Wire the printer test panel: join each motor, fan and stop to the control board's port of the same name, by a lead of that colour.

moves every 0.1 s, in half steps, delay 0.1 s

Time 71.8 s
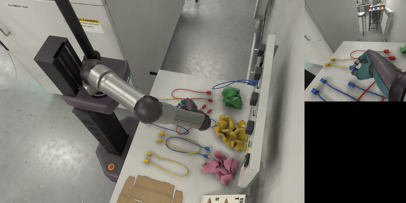C558 R492802416433571523532500595000t515538624i516559626m507545562r490543556l478542550e467699360

R492408502498510502500
R486374501496518504500
R488354499494526506500
R498346498494532508500
R516348493493536512500
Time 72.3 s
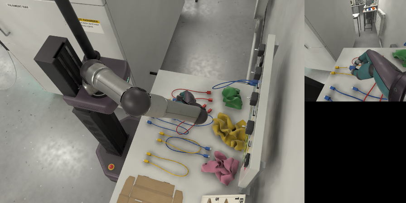C558 R491773417436570531548505588000t515538624i516559626m507545562r490543555l478542550e456676359

R535352486493538516500
R553356478491540518500
R567362473491540520500
R577368471491542522500
R583372472493542526500
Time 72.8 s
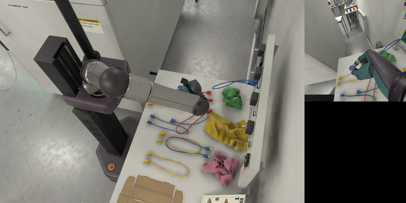C558 R502745413438565544568517571000t515538624i516559626m507545562r490543555l478542550e446657366

R583374472493544528500
R581372472493544530500
R571368477492546534500
R559360483492548536500
R534354496492548540500
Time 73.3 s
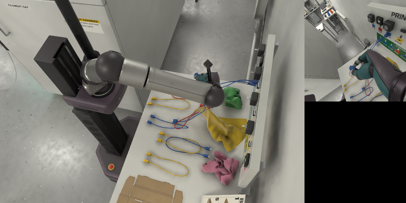C558 R520716408442554562582538543000t515538624i516559626m507545562r490543555l478542550e445649375

R506352510494548540500
R473368523496548540500
R444400534496544538500
R434434535499536532500
R443460529499526524500
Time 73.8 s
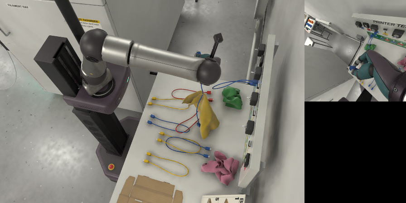C558 R515690413453541578577562514000t514539624i516559626m507545562r490543555l478542550e433636388

R461476518499516516500
R482488509500508508500
hold
R496498500
hold
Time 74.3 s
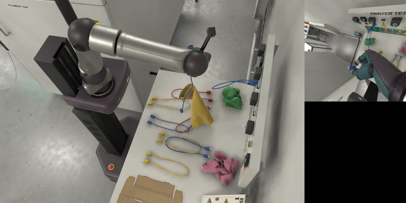C558 R511687415456538581573568508000t514539624i516559626m507545562r490543555l478542550e428633392

hold
hold
hold
hold
hold
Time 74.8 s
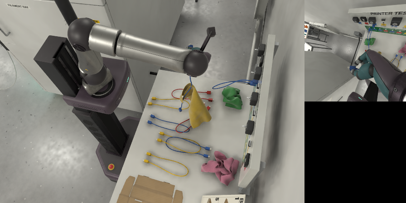C558 R511687416456538581573567508000t514539624i516559626m507545562r490543555l478542550e428633392

hold
hold
Rt505522491
hold
hold
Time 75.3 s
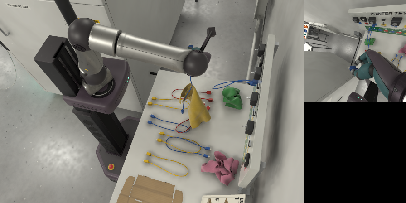C558 R511687415456538581573567508000t514539624i516559626m507545562r490543555l478542550e428633392

hold
hold
hold
hold
Rt506522491
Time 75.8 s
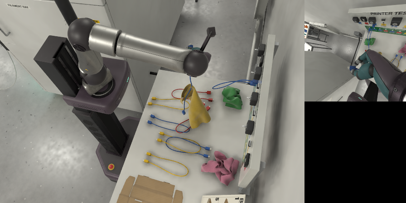C558 R511687415456538581573567508000t514539624i516559626m507545562r490543555l478542550e428633392

hold
hold
hold
hold
hold
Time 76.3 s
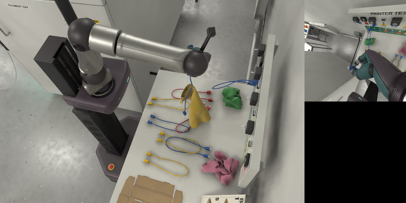C558 R511687416456538581573567508000t514539624i516559626m507545562r490543555l478542550e428633392

hold
hold
hold
hold
hold
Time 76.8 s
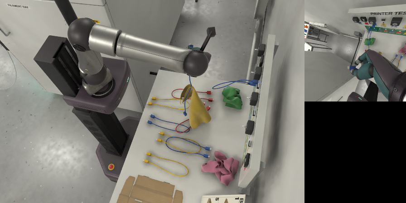C558 R511687415456538581573567508000t515538624i516559626m507545562r490543555l478542550e428633392

hold
hold
hold
hold
hold
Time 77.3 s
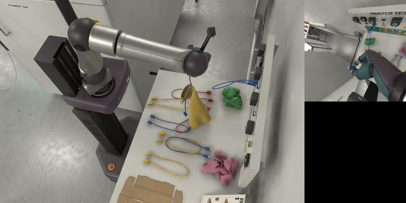C558 R511687415456538581573567508000t515538624i516559626m507545562r490543555l478542550e428633392

hold
hold
hold
hold
hold
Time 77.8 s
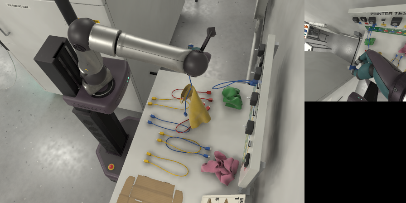C558 R511687416456538581573567508000t515538624i516559626m507545562r490543555l478542550e428633392

hold
hold
hold
hold
hold
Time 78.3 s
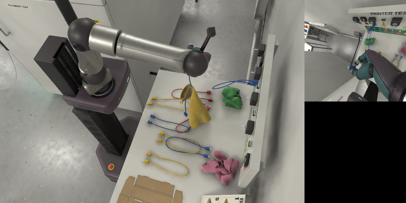C558 R511687415456538581573567508000t515538624i516559626m507545562r490543555l478542550e428633392

hold
hold
hold
hold
hold
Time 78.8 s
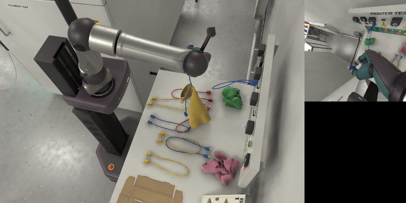C558 R511687415456538581573567508000t516538624i516559626m507545562r490543555l478542550e428633392

hold
hold
hold
hold
hold
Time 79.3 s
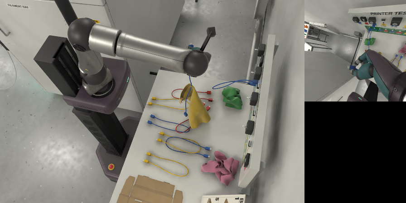C558 R511687415456538581573567508000t516538624i516559626m507545562r490543555l478542550e428633392

hold
hold
hold
hold
hold
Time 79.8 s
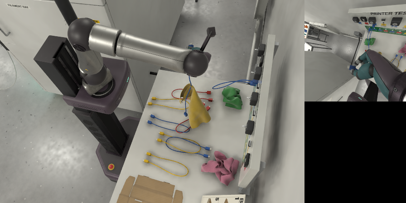C558 R511687415456538581573567508000t516538624i516559626m507545562r490543555l478542550e428633392

hold
hold
hold
hold
hold
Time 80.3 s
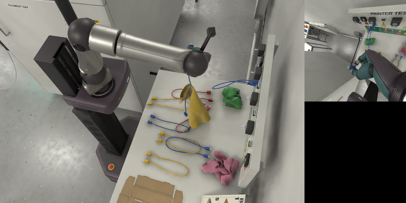C558 R511687415456538581573567508000t516538624i516559626m507545562r490543555l478542550e428633392

hold
hold
hold
hold
hold
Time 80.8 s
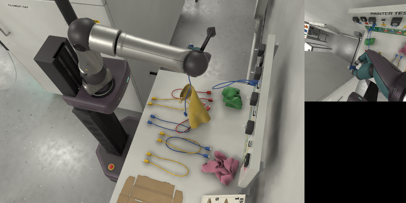C558 R511687415456538581573567508000t516538624i516559626m507545562r490543555l478542550e428633392

Rt502522491
hold
hold
hold
hold
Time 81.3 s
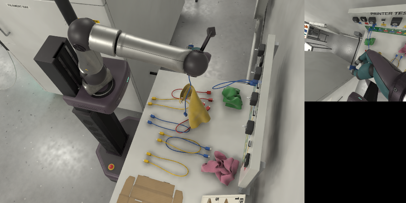C558 R511687416456538581573567508000t515538624i516559626m507545562r490543555l478542550e428633392

hold
hold
hold
hold
hold
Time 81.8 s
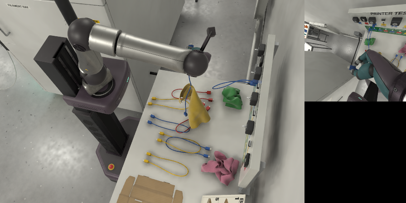C558 R511687415456538581573567508000t515538624i516559626m507545562r490543555l478542550e428633392

hold
hold
hold
hold
hold
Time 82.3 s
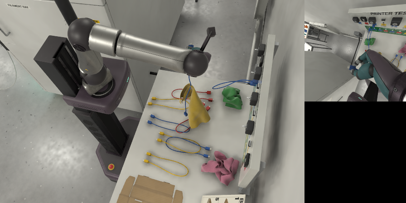C558 R511687415456538581573567508000t515538624i516559626m507545562r490543555l478542550e428633392

hold
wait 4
R496502498504510504500
R494506494507520512500
R492510492511534521500
R490514490515542525500
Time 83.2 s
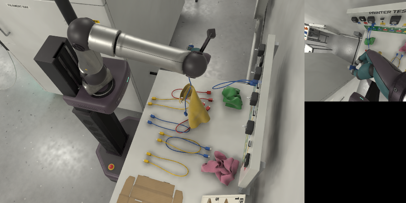C558 R511688415460534585571570505000t515538624i516559626m507545562r490543555l478542550e426633393

R489516487517550529500
R489518487519554531500
R489518487519556533500
R488518489521556533500
R486516489521556533500
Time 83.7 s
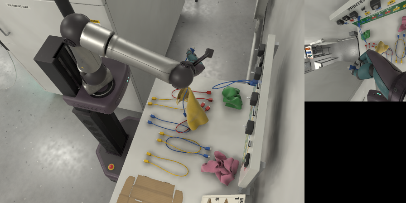C558 R510691413490516598552585491000t515538624i516559626m507545562r490543555l478542550e420630397

R486516491519556533500
R486516491519556533500
R488516491519556533500
R488516493519556533500
R488514493519556533500
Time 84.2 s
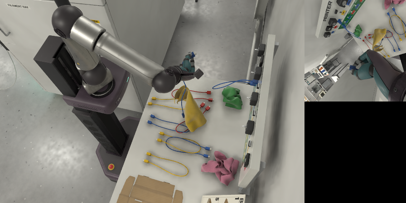C558 R510695411534503594522597489000t515538624i516559626m507545562r490543555l478542550e414627405

R486514495519554533500
R488512495519552531500
R490512496517546527500
R492510498515540523500
R492506498511532519500
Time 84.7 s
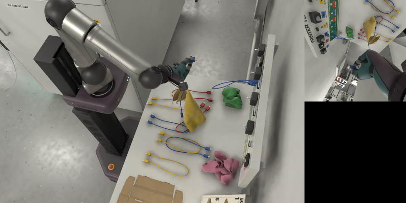C558 R509697409564503577499600497000t515538624i516559626m507545562r490543555l478542550e407626414

R494504498509524514500
hold
R496500500502506504500
R498500500
hold
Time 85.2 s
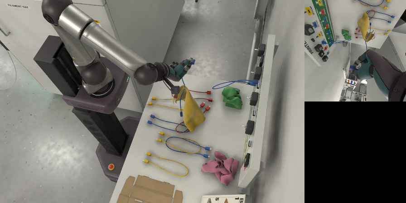C558 R509698409574505568491600503000t515538624i516559626m507545562r490543555l478542550e405626416

hold
hold
hold
hold
hold
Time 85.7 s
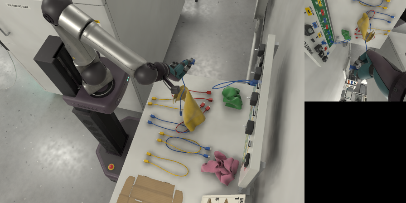C558 R509699409573505568491600503000t515538624i516559626m507545562r490543555l478542550e405626416

hold
hold
hold
hold
hold
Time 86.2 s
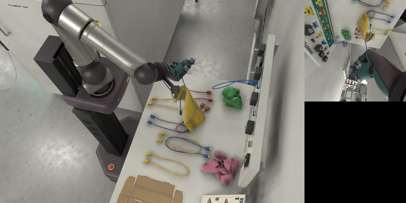C558 R509699409573505568491600503000t515538624i516559626m507545562r490543555l478542550e405626416

hold
hold
hold
hold
hold
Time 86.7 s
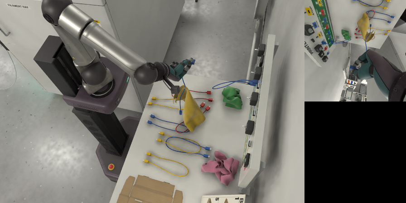C558 R509698409573505568491600503000t515538624i516559626m507545562r490543555l478542550e405626416

hold
hold
hold
R506518498
R518538497500502500500
